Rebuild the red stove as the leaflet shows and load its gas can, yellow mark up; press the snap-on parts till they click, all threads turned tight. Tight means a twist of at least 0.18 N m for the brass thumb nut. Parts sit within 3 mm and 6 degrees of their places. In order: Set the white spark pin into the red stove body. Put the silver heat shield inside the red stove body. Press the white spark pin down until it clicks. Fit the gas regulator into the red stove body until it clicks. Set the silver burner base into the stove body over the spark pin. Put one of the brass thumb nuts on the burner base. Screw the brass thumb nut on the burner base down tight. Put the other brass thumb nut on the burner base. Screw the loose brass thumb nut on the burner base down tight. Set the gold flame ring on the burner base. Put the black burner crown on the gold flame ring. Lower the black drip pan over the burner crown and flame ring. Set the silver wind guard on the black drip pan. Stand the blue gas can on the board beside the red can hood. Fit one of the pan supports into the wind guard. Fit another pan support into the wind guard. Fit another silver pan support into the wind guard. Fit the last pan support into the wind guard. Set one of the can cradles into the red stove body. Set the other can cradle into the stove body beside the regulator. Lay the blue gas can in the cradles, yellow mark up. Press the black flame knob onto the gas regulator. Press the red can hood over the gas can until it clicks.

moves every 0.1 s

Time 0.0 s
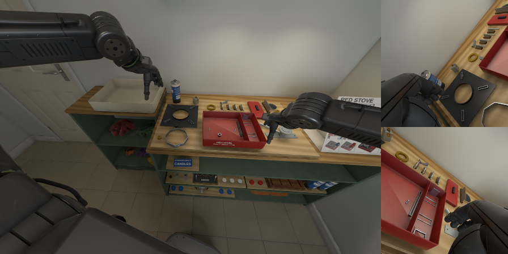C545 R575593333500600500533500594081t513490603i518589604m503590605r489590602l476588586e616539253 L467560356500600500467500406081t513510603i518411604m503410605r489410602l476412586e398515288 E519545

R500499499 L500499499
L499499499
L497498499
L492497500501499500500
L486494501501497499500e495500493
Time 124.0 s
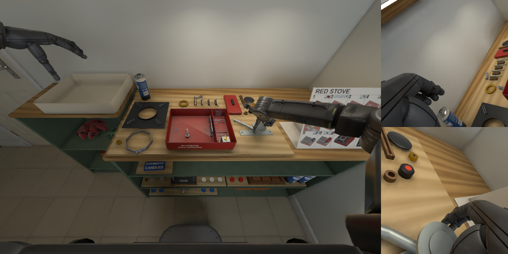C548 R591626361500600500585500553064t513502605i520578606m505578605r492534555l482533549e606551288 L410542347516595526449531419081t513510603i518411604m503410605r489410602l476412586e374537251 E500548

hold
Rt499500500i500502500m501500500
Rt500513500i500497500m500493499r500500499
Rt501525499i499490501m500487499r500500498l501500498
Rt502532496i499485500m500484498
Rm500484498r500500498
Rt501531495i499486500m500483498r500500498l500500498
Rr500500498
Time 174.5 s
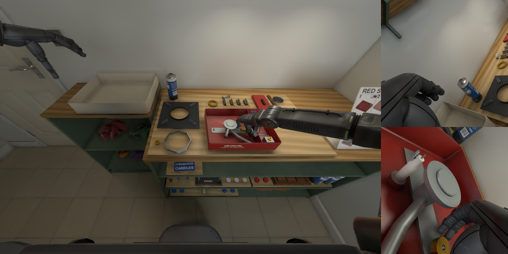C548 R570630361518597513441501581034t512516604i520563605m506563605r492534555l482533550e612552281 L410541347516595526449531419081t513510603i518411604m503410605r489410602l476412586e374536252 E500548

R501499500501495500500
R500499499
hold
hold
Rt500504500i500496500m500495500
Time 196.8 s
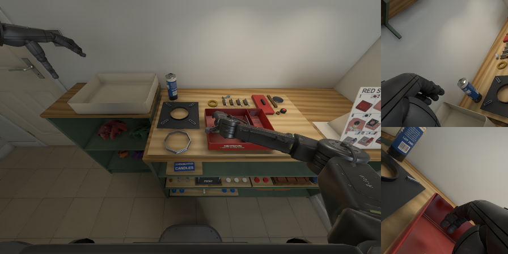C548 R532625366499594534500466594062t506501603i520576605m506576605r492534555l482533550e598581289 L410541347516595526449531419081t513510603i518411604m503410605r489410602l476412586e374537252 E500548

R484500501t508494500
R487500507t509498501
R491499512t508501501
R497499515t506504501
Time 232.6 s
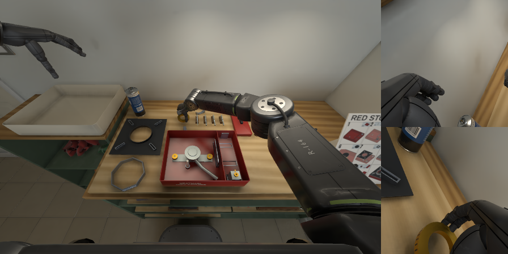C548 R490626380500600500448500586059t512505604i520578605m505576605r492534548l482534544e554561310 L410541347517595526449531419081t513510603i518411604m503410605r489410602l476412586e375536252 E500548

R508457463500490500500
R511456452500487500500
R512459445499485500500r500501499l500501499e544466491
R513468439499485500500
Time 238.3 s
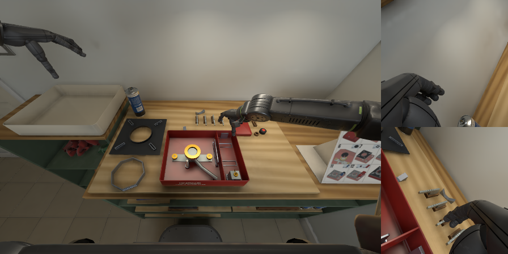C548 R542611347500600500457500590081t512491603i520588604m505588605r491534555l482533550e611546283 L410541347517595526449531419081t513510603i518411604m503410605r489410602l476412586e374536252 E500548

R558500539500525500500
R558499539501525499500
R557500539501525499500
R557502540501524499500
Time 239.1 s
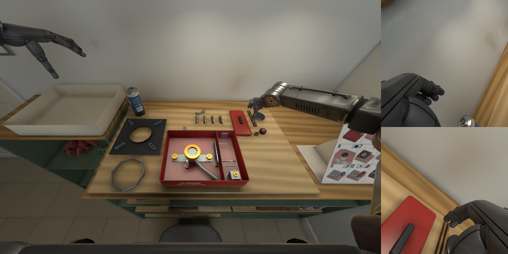C548 R583614376499600500517500598081t512491603i520588604m505588605r491534555l482533550e609549285 L410541347516595526449531419081t513510603i518411604m503410605r489410602l476412586e374536252 E500548

R554519538501525499500e475515525
R553521537501524499500
R550521535501523499500
R537523526501518499500
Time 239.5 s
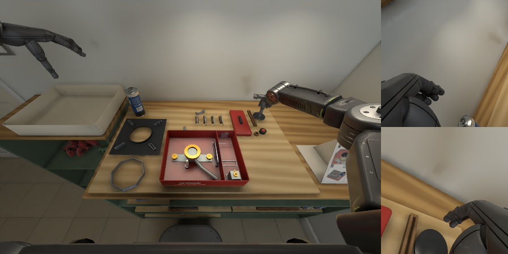C548 R601621389499600500544501590081t512491603i520588604m505588605r491534555l482533550e600555294 L410541347516595526449531419081t513510603i518411604m503410605r489410602l476412586e374536252 E500548

R523523516501512499500
R510518507
hold
R500503500
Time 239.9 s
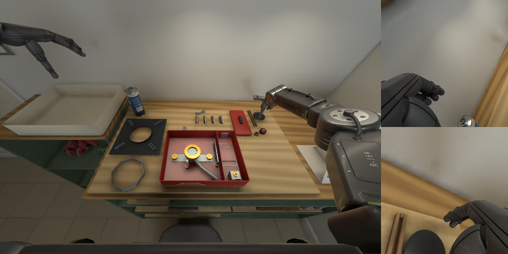C548 R605627392500600500550500586081t512491603i520588604m505588605r491534555l482533550e593561298 L410541347516595526449531419081t513510603i518411604m503410605r489410602l476412586e374536252 E500548

hold
hold
hold
R500499499
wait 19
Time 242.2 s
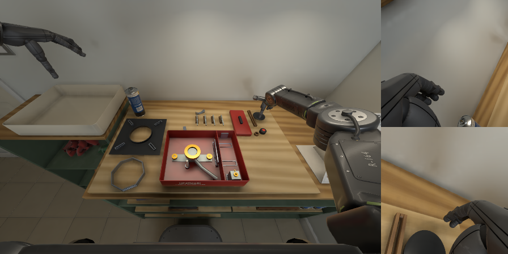C548 R606627392500600500550499586081t512491603i520588604m505588605r491534555l482533550e593561298 L410541347516595526449531419081t513510603i518411604m503410605r489410602l476412586e374536252 E500548

R499507498
R499515497
R499521497
R500520498
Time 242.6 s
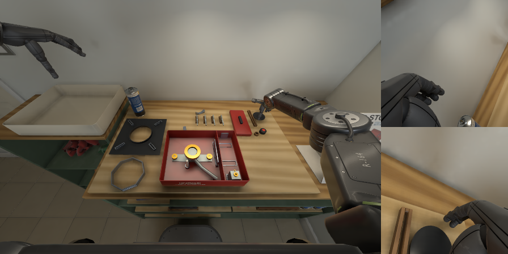C548 R605632392500600500550500586081t512491603i520588604m505588605r491534555l482533550e592564299 L410541347516595526449531419081t513510603i518411604m503410605r489410602l476412586e374536252 E500548

R500514498
R500507498
hold
hold
hold
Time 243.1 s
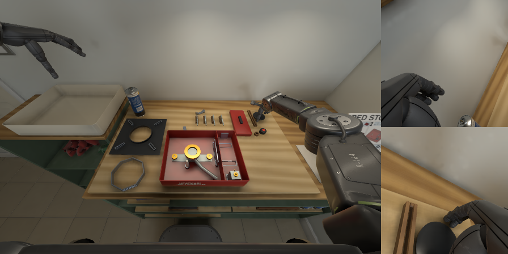C548 R605635392500600500550500586081t512491603i520588604m505588605r491534555l482533550e590567299 L410541347516595526449531419081t513510603i518411604m503410605r489410602l476412586e374536252 E500548

hold
hold
R499499498
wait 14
Rt501508501i500493501m500495500
Rt501509501i500492501
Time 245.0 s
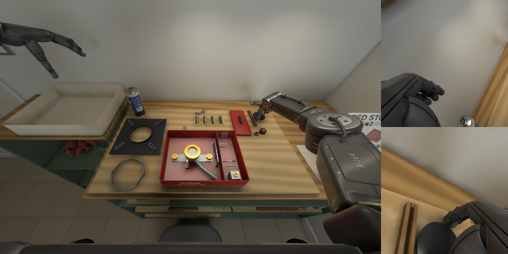C548 R605635392500600500550499586081t512492604i520587605m505588605r491534555l482533550e590566299 L410541347516595526449531419081t513510603i518411604m503410605r489410602l476412586e374536252 E500548

Rm500495500
Rt500505500i500495500m500495500
Rt500505500i500495500m500495500
Rt500506500m500495500
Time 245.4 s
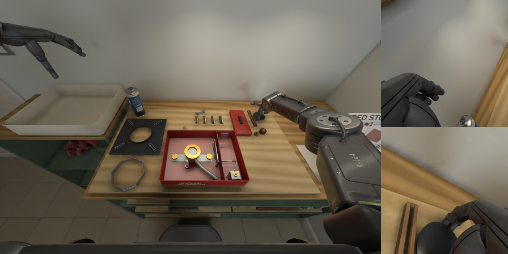C548 R605635392500600500550500586067t513500604i520579605m505581605r491534555l482533550e590566299 L410541347516595526449531419081t513510603i518411604m503410605r489410602l476412586e374536252 E500548

Rt500501500i500501500m500495500
Rt500504500i500498500m500499500
Rt500510501i500495501m500497500r500500499l500500499
Rt500517500i500492501m500494500r500500497l501500498
Rt500519500i500491501m500492500
Rt500517500l501500498
Rr500500498l501500498
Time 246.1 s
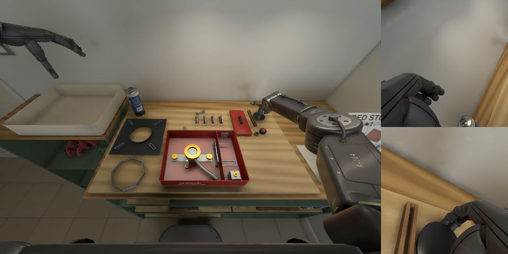C548 R605635392500600500550499586064t512502605i521578606m505579605r491534552l483533547e590566299 L410541347516595526449531419081t513510603i518411604m503410605r489410602l476412586e374536252 E500548

Rt501516500r500500498
Rr500500498l500500498
hold
R500498498r500500498l500500498
R500491498
R500482498
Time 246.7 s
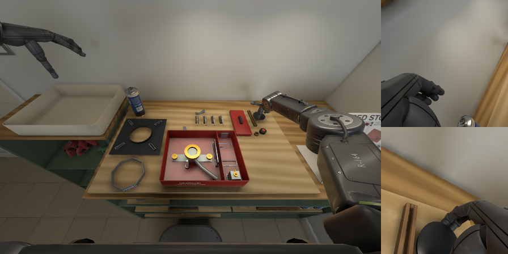C548 R605634391500600500550499586064t513502605i521578606m505579605r492534549l482533544e590566299 L410541347516595526449531419081t513510603i518411604m503410605r489410602l476412586e374536252 E500548

R497475496500498500500t502517500i498491501r500501498l500501499
R492472492500494500500e517478491
R480470484500485501500e527473484
R469469475500477501500e533471477 Le501498502
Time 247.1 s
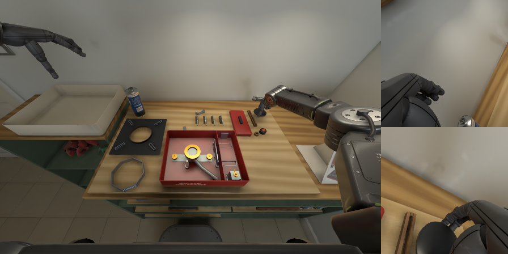C548 R601624389500600501541499591064t514502605i520579606m505579605r492534548l482534544e597559296 L410541347517595526449531419081t513510603i518411604m503410605r489410602l476412586e374536251 E500548

R460469469499471500500
R456469466499468500500
R454469466499467500500t500516500i499491500r500501499l500501499
R454469466500466501500
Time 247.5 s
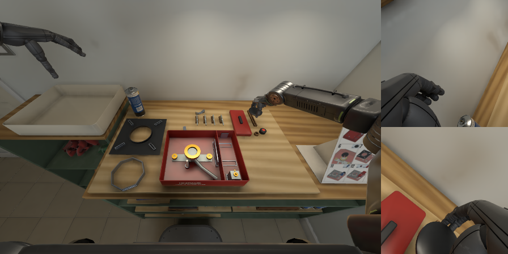C548 R586614378501600500506500600064t514502605i520578606m505579605r492535548l482534543e608551287 L410541347517595526449531419081t513510603i518411604m503410605r489410602l476412586e374536252 E500548

R453472465500466501500
R452476464500466501500e512490485
R450483464499466501500
R449489463499466501500t499517500m501492500r500501500
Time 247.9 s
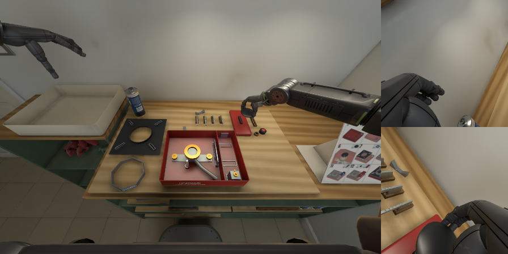C548 R569607367500600501467500594064t514502605i520578605m505579605r492535547l482535543e613547281 L410541347516595526449531419081t513510603i518411604m503410605r489410602l476412586e374536252 E500548

R448495463499466501500
R448498462499467501500
R448499462500467501500
R448500461500467501500
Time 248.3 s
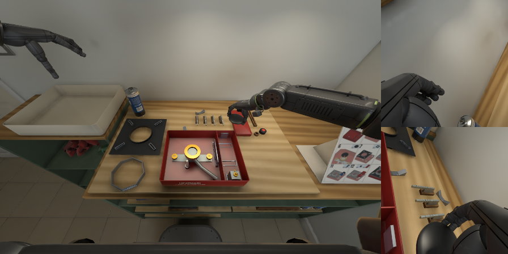C548 R552606354500600500433500575064t512502605i520578605m505579605r492536547l482535543e613548280 L410541347516595526449531419081t513510603i518411604m503410605r489410602l476412586e374536252 E500548

R447499462500466501500e492500510
R447500462500466500500
R447499462500466500500
R448500462499466500500
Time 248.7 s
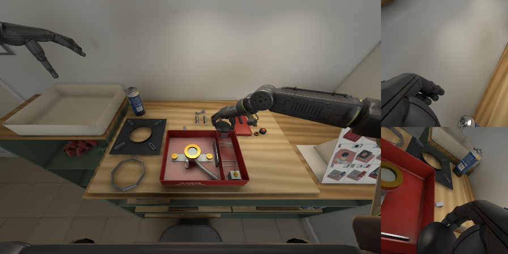C548 R534606342501600501410500543064t512502605i520578605m505579605r492536547l482535543e610548283 L410540347516595526449531419081t513510603i518411604m503410605r489410602l476412586e375536252 E500548

R448499461499466501500
R448500461499466501500
R447499462500466501500e472506526
R448500462500467501500t502517499e466504528
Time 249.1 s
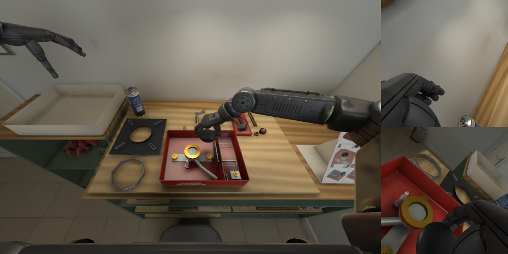C548 R516606329500600500400500504064t512502605i520578605m505579605r492536547l482535543e603550291 L410541347516595526449531419081t513510603i518411604m503410605r489410602l476412586e374536252 E500548

R452503465499470501500
R459508469499474501500
R473515479500482501500
R486522488
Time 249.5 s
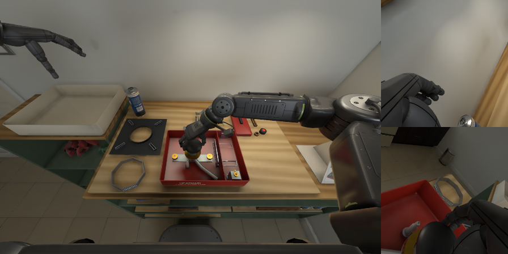C548 R503608320500600500403500477064t513502604i520578605m505579605r492536547l482535543e593553299 L410541347517595526449531419081t513510603i518411604m503410605r489410602l476412586e375536252 E500548

R496519495500497500500
R500511498
hold
hold
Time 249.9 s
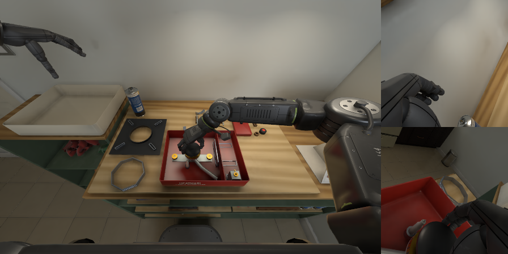C548 R502613319500600500403500475064t513502604i520578605m505579605r492536547l482535543e591556300 L410541347516595526449531419081t513510603i518411604m503410605r489410602l476412586e375536252 E500548

hold
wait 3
R502500499t500517500
R502500500
hold
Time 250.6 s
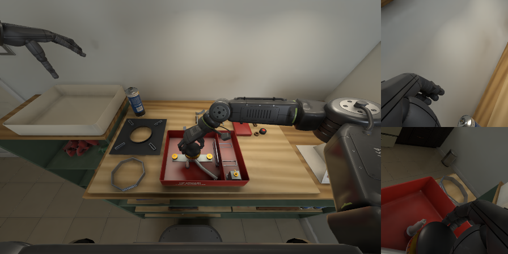C548 R502614319500600500403500475064t513502604i520578605m505579605r492536547l482535543e591556300 L410541347517595526449531419081t513510603i518411604m503410605r489410602l476412586e375536252 E500548

R502499499
hold
hold
hold
R501499499501500501500
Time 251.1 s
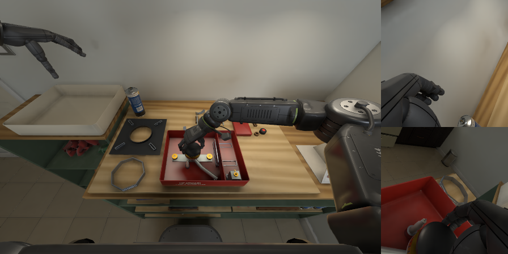C548 R502614319500600500403500475064t513502605i520578605m505579605r492536547l482535543e591556300 L410541347517595526449531419081t513510603i518411604m503410605r489410602l476412586e375536252 E500548

R502500498502500502500
R502503498
R502506498502500501500
R501508499
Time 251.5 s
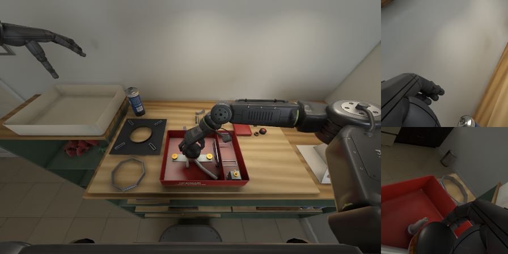C548 R503615319498600502403499475064t513502605i520578605m505579605r492536547l482535543e592557299 L410541347517595526449531419081t513510603i518411604m503410605r489410602l476412586e375536252 E500548

R501509499
hold
hold
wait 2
R501500499t500508500i500496500m500496500
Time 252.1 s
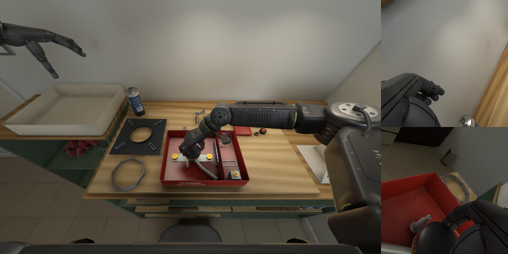C548 R503617319499600502403499475065t513502604i520579605m505579605r492536547l482535543e592558299 L410541347517595526449531419081t513510603i518411604m503410605r489410602l476412586e375536252 E500548

Rt501500500i500500501m500499500
Rt500499500i500501500m500501500
Rt500499500i500502500m500502500
Rt500498500i500502500m500503500
Rt500498500i500503500m500503500
Rt500493500i500505500m500505500r500498502l500500502
Rm500503500r500498503l500499502
Rr500498505l500498505
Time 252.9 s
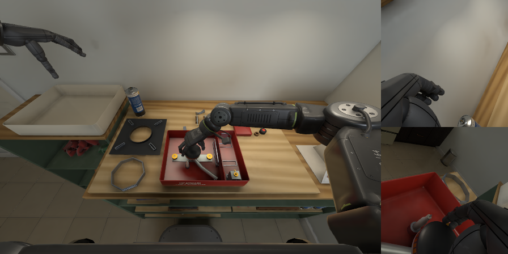C548 R503617319498600502403499475079t513494604i520585605m505585606r492535549l482535544e592558299 L410541347517595526449531419081t513510603i518411604m503410605r489410602l476412586e375536252 E500548

Rl500499503
hold
Rt499500500r500500502l501500501
Rr500500503l501499503
Rr500500502l500500501
